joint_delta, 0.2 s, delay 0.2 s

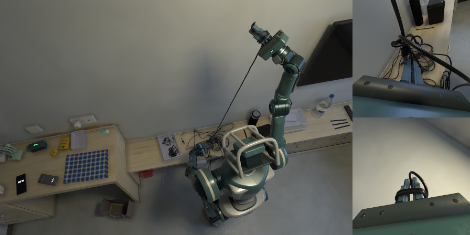R joints 152 5 -22 30 49 -63 -73, 367 -126 1363, 79 46 40, -25 -36 90, 9. L joints 30 2 -61 27 -40 36 19, 466 -47 129, 30 -84 -45, -86 -3 -52, 4. Torso joints 405. Base. Camera -215 414 1998, 48 -15 -86, -40 -91 -7

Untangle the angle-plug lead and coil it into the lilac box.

R513496502477506497484491 L497512472527479453532496 B500500500
